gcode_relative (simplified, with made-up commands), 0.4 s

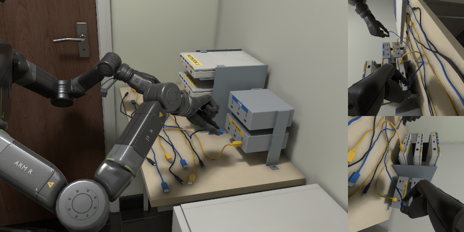R 680 -178 137, 71 -27 -65, 41 91 6, 4, tips 12 33 126, 15 58 127, 6 45 63, -10 43 56, -22 42 51. L 602 174 83, 75 24 -62, -36 93 -7, 3, tips 12 -34 125, 16 -58 127, 6 -45 63, -10 -43 56, -22 -42 51. Base. Camera 330 -893 576, 27 85 -46, 96 -28 4

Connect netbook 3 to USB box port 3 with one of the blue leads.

T1 G91 G1 X24.2 Y7.8 Z16.7 A0.6 B-0.2 C19.8 S0.0
T2 G91 G1 X7.3 Y-54.8 Z1.9 A0.0 B0.1 C-17.9 S0.0
